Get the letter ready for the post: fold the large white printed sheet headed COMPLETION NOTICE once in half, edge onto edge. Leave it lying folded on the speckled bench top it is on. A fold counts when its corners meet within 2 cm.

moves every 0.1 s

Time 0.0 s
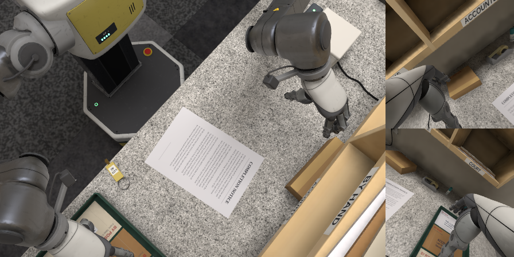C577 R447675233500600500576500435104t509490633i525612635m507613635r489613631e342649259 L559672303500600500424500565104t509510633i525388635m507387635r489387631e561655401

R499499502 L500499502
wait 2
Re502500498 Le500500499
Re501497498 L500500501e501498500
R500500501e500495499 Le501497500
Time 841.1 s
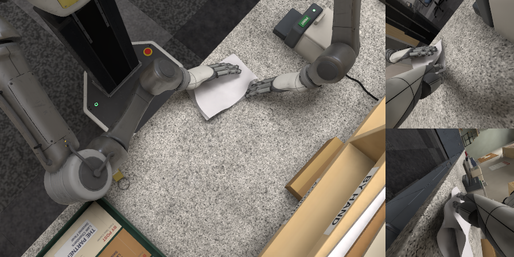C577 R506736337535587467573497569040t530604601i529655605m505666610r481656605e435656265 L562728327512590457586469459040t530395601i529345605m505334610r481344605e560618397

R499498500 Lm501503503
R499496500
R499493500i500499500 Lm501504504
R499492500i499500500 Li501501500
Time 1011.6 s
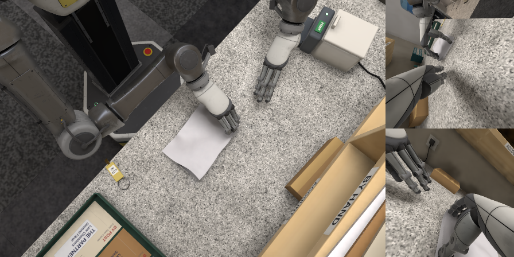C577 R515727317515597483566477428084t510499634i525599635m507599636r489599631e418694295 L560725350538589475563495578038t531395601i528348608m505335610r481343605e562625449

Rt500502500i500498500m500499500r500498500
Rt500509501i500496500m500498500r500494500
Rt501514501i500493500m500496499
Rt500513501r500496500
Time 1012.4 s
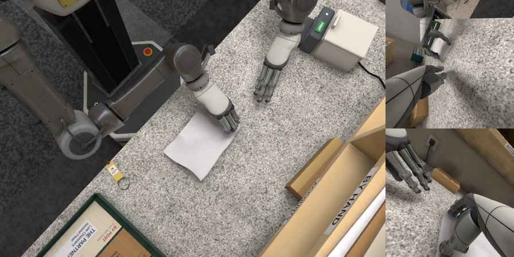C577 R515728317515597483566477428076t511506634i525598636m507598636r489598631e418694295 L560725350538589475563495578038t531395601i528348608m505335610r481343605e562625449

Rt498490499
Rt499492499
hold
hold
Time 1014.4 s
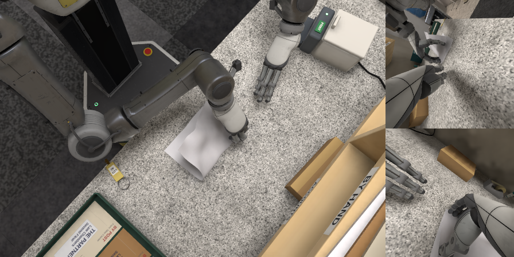C577 R519727313485597516566523428080t511503634i525599635m507599635r489600631e427689293 L560725350538589475563495578038t531395601i528348608m505335610r481343605e562625449

hold
hold
hold
hold
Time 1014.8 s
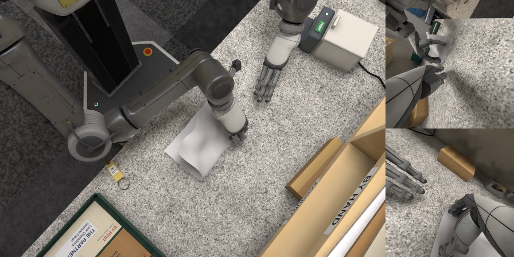C577 R519727313485597516566522428080t511503634i525599635m507599635r489600631e427689293 L560725350538589475563495578038t531395601i528348608m505335610r481343605e562625449

hold
R499498501
R498497501
R498496501
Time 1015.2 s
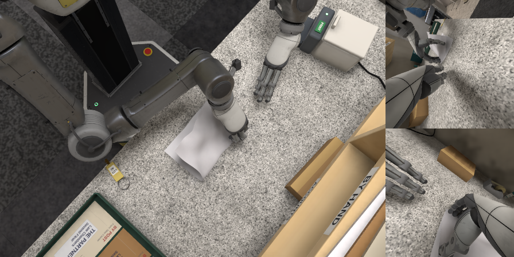C577 R518726314485597516566522428080t511503634i525599635m507599635r489600631e427689293 L560725350538589475563495578038t531395601i528348608m505335610r481343605e562625449

R498496501
R498496501
R498496500
R498496500e502497496
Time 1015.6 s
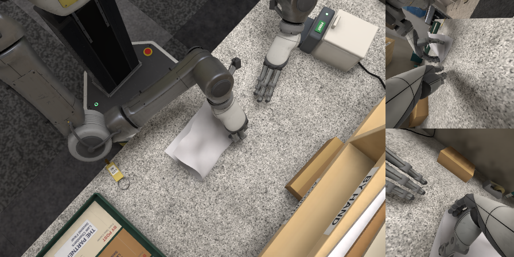C577 R518725314485597516566522428080t511503634i525599635m507599635r489600631e427689293 L560725350538589475563495578038t531395601i528348608m505335610r481343605e562625449

R498495500
R498495500
R498494500
R498494500501500501500
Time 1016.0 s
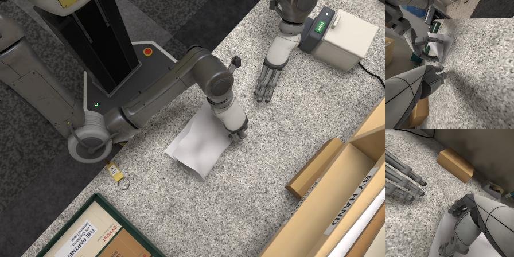C577 R518723314485597516566522428080t511503634i525599635m507599635r489600631e428689292 L560725350538589475563495578038t531395601i528348608m505335610r481343605e562625449

R498493500
R498493500
R498492500
R498492500501500501500
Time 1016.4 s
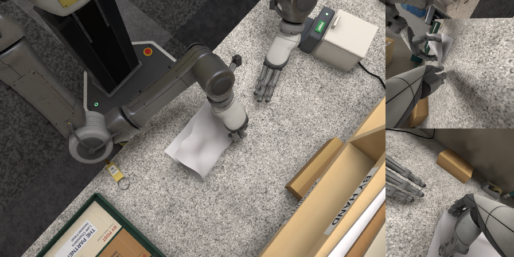C577 R518720314484597517565524428080t511503634i525599635m507599635r489600631e429688292 L560725350538589475563495578038t531395601i528348608m505335610r481343605e562625449

R498491500
R497490500
R496489500
R495487500
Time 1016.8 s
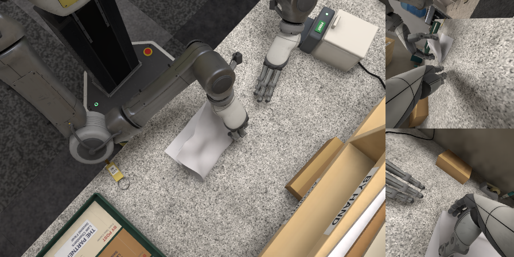C577 R517716314483597518565525428080t511503634i525599635m507599635r489600631e429687292 L560725350538589475563495578038t531395601i528348608m505335610r481343605e562625449

R494484501499500499500
R493482501
R493483501499500499500
R495489501
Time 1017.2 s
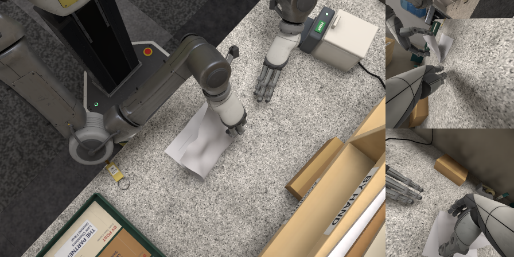C577 R515709315485597517566523428080t511503634i525599635m507599635r489600631e430687291 L560725350538589475563495578038t531395601i528348608m505335610r481343605e562625449

R497495500
hold
hold
hold
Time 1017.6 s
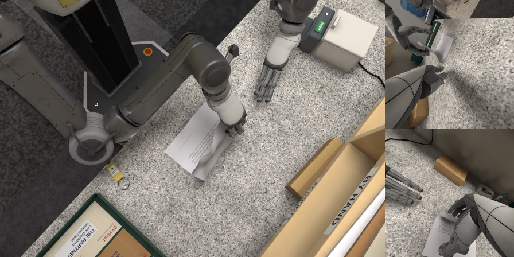C577 R514709314484597517566523428080t511503634i525599635m507599635r489600631e430687291 L560725350538589476563495578038t531395601i528348608m505335610r481343605e562625449

hold
hold
hold
hold
